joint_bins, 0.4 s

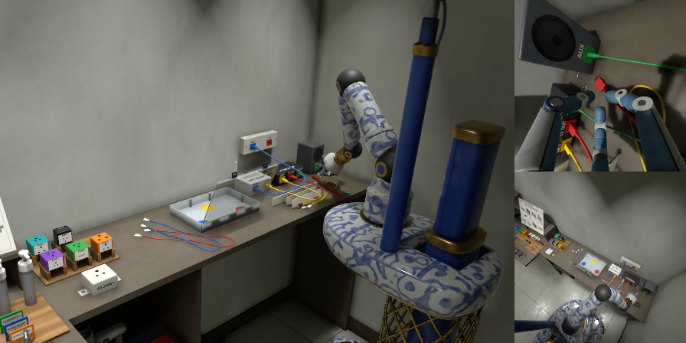R joints 12 47 -26 118 -39 -41 -144, 569 -270 851, 72 -19 -66, -64 17 -75, 19, tips 0 -18 146, 15 9 146, -15 9 146. Torso joints 532. Base. Camera -652 1164 1556, 70 -61 -36, -64 -77 5

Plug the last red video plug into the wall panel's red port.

128 135 129 118 128 131 131 35 128 128 128 128 128 128 128 128 128 128 128 128 128
